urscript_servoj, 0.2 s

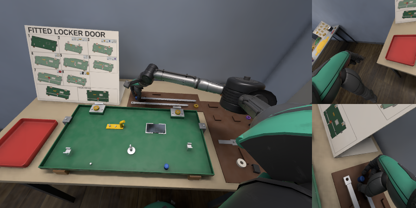R joints 68 47 -73 81 54 -50 31, 627 -232 21, -1 0 -100, 99 16 -1, 14, tips 15 26 124, 16 67 126, 6 43 74, -10 40 66, -22 39 60. L joints 70 106 -49 131 78 -73 51, 399 399 260, 1 -1 -100, -94 -34 -1, 96, tips 15 12 123, 21 -106 124, 4 -106 125, -13 -107 122, -28 -104 102. Torso joints 266. Base. Head -30 40. Camera 118 -42 498, 60 -38 -70, -49 -87 5
servoj([1.1804, 0.8126, -1.2693, 1.4119, 0.9402, -0.8806, 0.5355]) # right
rq_move(218) # right
set_thumb([0.015, 0.026, 0.124]) # right
set_index([0.016, 0.067, 0.126]) # right
set_middle([0.006, 0.043, 0.074]) # right
set_ring([-0.010, 0.040, 0.066]) # right
set_little([-0.022, 0.039, 0.060]) # right
servoj([1.2232, 1.8457, -0.8557, 2.2837, 1.3534, -1.2682, 0.8958]) # left
rq_move(0) # left
set_thumb([0.015, 0.012, 0.123]) # left
set_index([0.021, -0.106, 0.124]) # left
set_middle([0.004, -0.106, 0.125]) # left
set_ring([-0.013, -0.107, 0.122]) # left
set_little([-0.028, -0.104, 0.102]) # left
set_torso([0.266])
set_base([0.000, 0.000, 0.0000])
set_head([-0.5185, 0.6915])

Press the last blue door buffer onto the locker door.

servoj([1.1849, 0.8131, -1.2814, 1.4095, 0.9405, -0.8719, 0.5406]) # right
rq_move(221) # right
set_thumb([0.015, 0.028, 0.124]) # right
set_index([0.016, 0.066, 0.126]) # right
set_middle([0.007, 0.044, 0.074]) # right
set_little([-0.021, 0.039, 0.059]) # right
servoj([1.2227, 1.8460, -0.8567, 2.2840, 1.3528, -1.2672, 0.8961]) # left
set_base([0.000, 0.000, 0.0001])
set_head([-0.5175, 0.6906])
